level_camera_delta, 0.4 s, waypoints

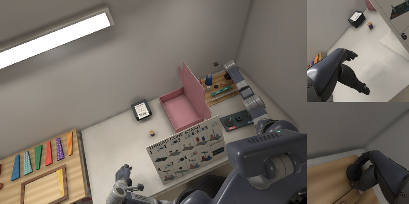R 383 1126 940, 0 100 0, 51 0 86, 50, tips 15 13 124, 24 78 125, 6 77 125, -10 40 62, -21 39 56. L -308 1027 202, 0 100 0, 16 0 -99, 96, tips 15 12 123, 21 -106 124, 4 -106 125, -13 -107 122, -28 -104 102. Base. Camera 1151, -15 82 55, 98 18 0

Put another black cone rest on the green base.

R503434482500500500486t501518497i499490499m500491498r500501496l500501497 L500500500
